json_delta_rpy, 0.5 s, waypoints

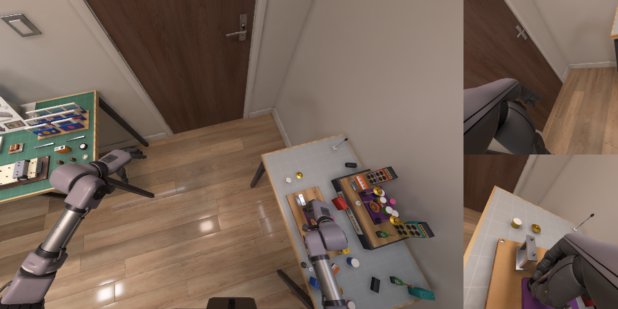R 272 -362 848, 0 0 -100, 97 -25 0, 4, tips 15 37 123, 21 54 124, 5 56 123, -12 43 56, -28 40 51. L 419 392 1031, 0 0 -100, -93 37 0, 96, tips 15 12 123, 26 -105 124, 5 -106 125, -16 -106 122, -40 -102 103. Base. Head 0 69. Camera 216 0 1707, 36 0 -93, 0 -100 0

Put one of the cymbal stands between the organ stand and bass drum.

{"right": {"position": {"x": 1.1, "y": 0.0, "z": 0.3}, "rotation": {"roll": 0.0, "pitch": -0.1, "yaw": 0.0}, "grip": 0.35, "thumb": {"thumb_x": 0.1, "thumb_y": -15.2, "thumb_z": 1.3}, "index": {"index_x": 1.6, "index_y": 17.9, "index_z": 1.6}, "middle": {"middle_x": 0.0, "middle_y": 16.7, "middle_z": 2.1}, "ring": {"ring_x": 0.1, "ring_y": -1.8, "ring_z": 7.9}, "little": {"little_x": 0.6, "little_y": -2.2, "little_z": 6.4}}, "left": {"position": {"x": 0.2, "y": 0.0, "z": 0.0}, "thumb": {"thumb_x": -0.1, "thumb_y": -0.1, "thumb_z": 0.0}, "index": {"index_x": 0.0, "index_y": 0.1, "index_z": 0.0}, "middle": {"middle_x": 0.0, "middle_y": 0.1, "middle_z": 0.0}}, "base": {"forward": 0.1, "left": 0.0, "turn_left": 0.0}}
